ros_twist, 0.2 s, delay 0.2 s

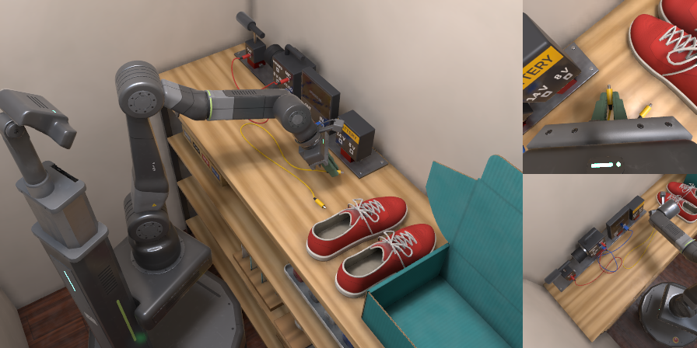R 405 -396 60, 26 -43 -86, -86 -51 0, 10. Camera -485 -848 1110, 54 42 -73, 59 -81 -3

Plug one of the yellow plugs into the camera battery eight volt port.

twist: {linear: {x: 0.044, y: 0.016, z: 0.019}, angular: {x: 0.00, y: 0.00, z: 0.68}}
gripper: {position: 0.000}
